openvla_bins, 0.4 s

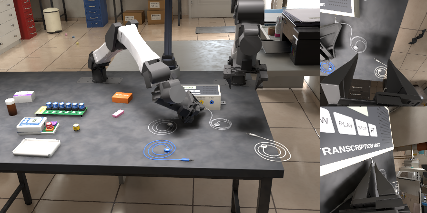R 144 0 1213, 84 34 42, 52 -74 -43, 6. L 262 -65 1108, 2 90 43, 98 6 -18, 75. Camera 569, -4 -90 -44

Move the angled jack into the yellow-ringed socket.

129 126 133 129 128 128 0 128 128 128 128 128 128 255
